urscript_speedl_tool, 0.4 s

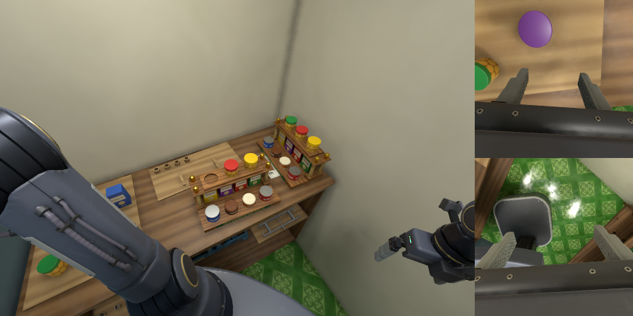R 397 494 121, 0 100 0, 92 0 -39, 110. L -464 599 245, -1 100 9, 96 -1 26, 70. Base. Head 23 46. Camera 727, 0 73 69, 100 0 0

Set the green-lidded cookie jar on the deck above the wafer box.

speedl(in_tool([0.000, -0.001, 0.000, 0.00, 0.00, 0.00]), a=5) # right
rq_move(0) # right
speedl(in_tool([-0.057, -0.223, 0.052, 0.02, -0.13, -0.05]), a=5) # left
rq_move(93) # left
set_base([0.000, 0.000, 0.000])
set_head([0.00, 0.00])
